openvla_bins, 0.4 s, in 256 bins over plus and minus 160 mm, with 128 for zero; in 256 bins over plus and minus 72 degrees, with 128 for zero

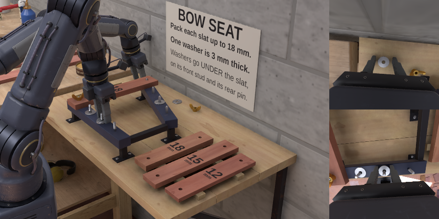R -185 21 1400, 9 86 50, 60 36 -72, 32. L -100 -126 1854, 20 80 56, 61 35 -71, 48. Base. Camera 735, -1 -89 -45

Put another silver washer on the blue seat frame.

128 129 128 128 128 128 105 127 128 128 128 128 128 71 128 128 128
